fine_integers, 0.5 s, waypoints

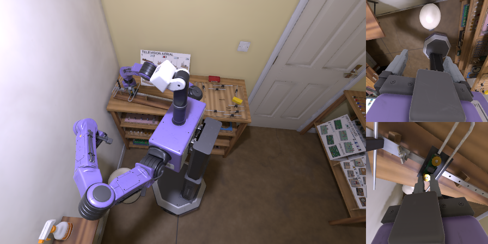R 602 -316 101, 0 0 -100, -64 -77 0, 18. L 380 251 323, 0 0 -100, 0 -100 0, 94. Base. Camera -140 479 1233, 18 -53 -83, -91 -41 6
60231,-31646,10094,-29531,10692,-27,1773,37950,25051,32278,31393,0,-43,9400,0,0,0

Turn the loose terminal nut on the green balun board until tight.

61182,-31304,10074,-19050,24986,3,0,37936,25072,32269,31389,0,-44,9400,-3,2,1
